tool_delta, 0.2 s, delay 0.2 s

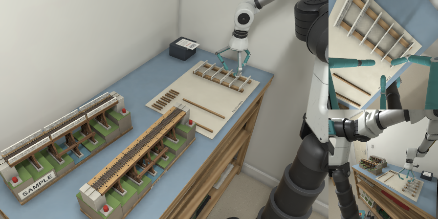R 325 737 1096, 0 100 0, 88 0 -48, 48, tips 0 -30 167, 26 15 168, -26 15 168. Base. Camera 817, 0 66 75, 100 0 0

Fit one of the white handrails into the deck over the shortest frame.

R552510519500500518501t500500501i500500500m500500500 B500500500
